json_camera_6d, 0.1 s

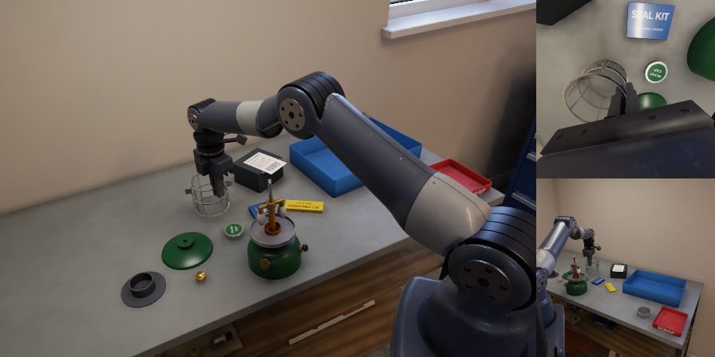R -134 35 1037, 6 82 56, 69 37 -62, 5. Base. Camera 710, -6 -82 -57
{"arm": {"position": [-0.134, 0.035, 1.037], "rotation": [0.723, -0.426, 0.543, 0.688, 0.372, -0.624], "gripper": 0.005}, "base": [0.000, 0.000, 0.000]}

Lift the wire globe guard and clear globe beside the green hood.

{"arm": {"position": [-0.134, 0.047, 1.045], "rotation": [0.723, -0.429, 0.542, 0.688, 0.376, -0.620], "gripper": 0.000}, "base": [0.000, 0.000, 0.000]}
